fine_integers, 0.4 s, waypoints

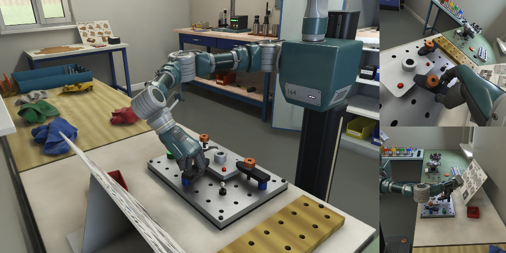R 565 -11 43, -13 -3 -99, -24 97 0, 24, tips 14 28 124, 24 66 125, 6 67 125, -10 42 56, -22 42 51. Base. Camera 965 539 484, -54 -74 -41, -80 60 -4
56469,-1123,4307,3646,-29879,284,2389,1404,2797,12384,2401,6643,12500,614,6729,12489,-970,4238,5607,-2201,4188,5079,0,0,0

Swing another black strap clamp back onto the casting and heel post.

56569,-2030,4500,13,-30669,53,924,2012,6100,10984,2164,4922,11917,540,5090,11788,-1070,4338,5607,-2172,4190,5075,-6,-9,-2
